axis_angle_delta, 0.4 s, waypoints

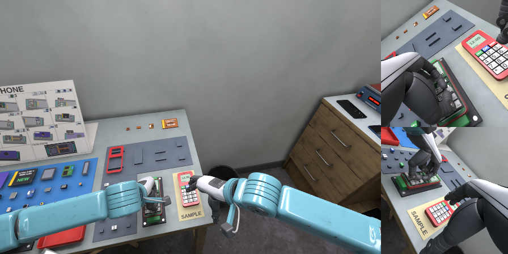R 348 51 908, -11 14 -98, 57 82 6, 96, tips 15 -12 123, 21 106 124, 4 106 125. L 336 201 852, -6 -23 -97, -88 -44 16, 1, tips 18 -34 107, 19 -56 108, 7 -45 63. Base. Camera 119 22 1456, 68 19 -71, 27 -96 0

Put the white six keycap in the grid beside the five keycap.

right position: 0.0 0.0 0.0
left position: 0.1 0.1 -0.2; rotation: -0.24 -0.76 -0.61 0.1; gripper: 0.0; thumb: 0.1 -0.6 -0.3; index: 0.1 0.5 -0.3; middle: 0.0 0.0 0.0
base: 0.0 0.0 0.0
